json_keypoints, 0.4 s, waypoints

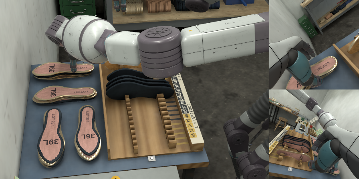R 583 -345 215, 0 42 -91, 20 89 41, 37, tips 21 29 153, 30 86 155, 6 87 154. L 794 -204 62, 0 -3 -100, 3 100 -3, 75, tips 21 -10 153, 29 -105 155, 5 -106 155. Base. Camera 712 1062 993, -10 -75 -66, -99 12 1
{"right": {"points": [583.0, -395.4, 323.8, 577.4, -370.0, 203.3, 588.9, -319.8, 226.6], "thumb": [21.4, 29.4, 152.9], "index": [29.8, 86.2, 154.6], "middle": [6.1, 86.5, 154.2]}, "left": {"points": [793.4, -200.1, 182.3, 795.5, -156.8, 60.7, 792.2, -251.5, 64.0], "thumb": [21.4, -10.3, 153.3], "index": [29.5, -105.4, 154.6], "middle": [5.5, -105.6, 154.5]}, "base": [0.0, 0.0, 0.000]}

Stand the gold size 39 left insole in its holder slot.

{"right": {"points": [583.0, -395.5, 323.9, 577.2, -370.4, 203.3, 588.9, -319.9, 226.6], "thumb": [21.6, 29.3, 152.9], "index": [29.8, 86.4, 154.0], "middle": [6.1, 86.6, 154.2]}, "left": {"points": [793.3, -203.1, 159.5, 795.1, -165.9, 38.1, 792.2, -248.5, 40.9], "thumb": [21.4, -16.6, 153.3], "index": [29.5, -99.3, 154.7], "middle": [5.5, -99.6, 154.6]}, "base": [0.0, 0.2, 0.001]}
